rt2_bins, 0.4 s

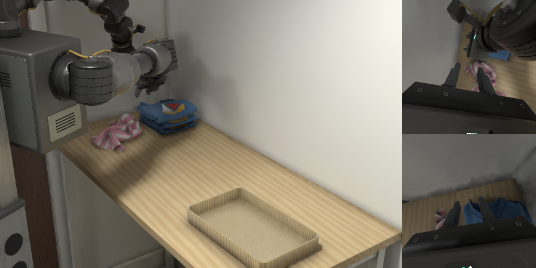R 724 93 110, 27 60 -75, 92 -40 1, 41. L 619 66 241, 45 19 -87, -37 -85 -37, 39. Base. Camera -939 -1205 867, 78 48 -41, 53 -85 0

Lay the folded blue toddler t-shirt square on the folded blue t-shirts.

0 112 96 134 120 125 122 150 135 134 135 128 128 128 165 128 128 128
